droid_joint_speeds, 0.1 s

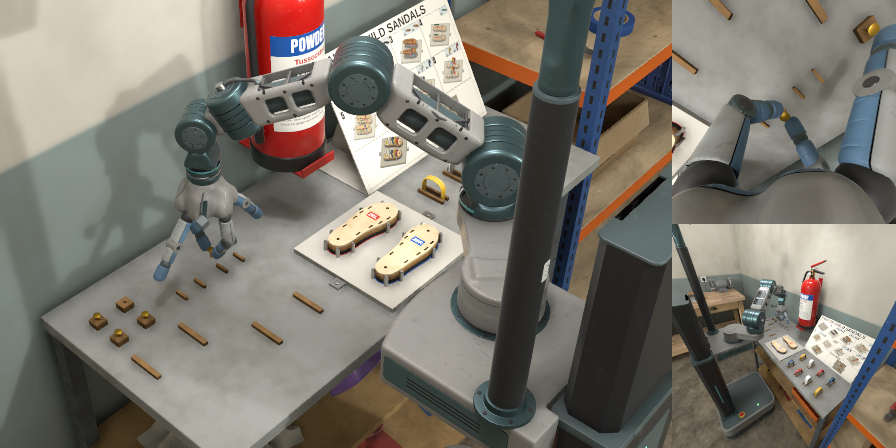R joints 47 -83 49 71 0 59 35, 571 161 95, 0 0 -100, 100 0 0, 10, tips 0 -14 157, 118 0 143, 0 15 158, -116 0 145. Torso joints 595. Base. Camera -504 1022 1263, 52 -58 -63, -74 -67 0

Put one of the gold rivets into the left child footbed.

[0.78, -0.54, -0.36, 0.52, 0.00, -0.16, -0.25, 1.00, 0.000, 0.000, 0.000, 0.000, 0.000, 0.000, 0.000, 0.000, 0.000, 0.000, 0.000, 0.000, -0.029, 0.000, 0.000, 0.00]
